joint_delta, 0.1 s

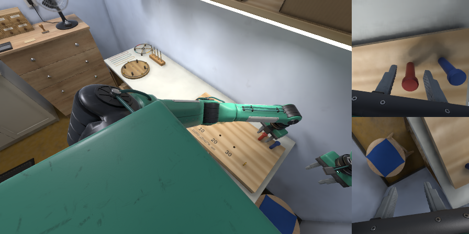R joints 57 31 -66 82 62 -91 59, 648 -193 163, -1 0 -100, 25 97 0, 50. L joints 53 3 -55 51 42 -87 23, 702 43 81, 0 1 -100, -25 -97 0, 51. Torso joints 800. Base. Camera 100 56 780, 34 46 -82, 80 -60 0

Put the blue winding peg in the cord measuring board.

L500501500501500498500464 B500500500
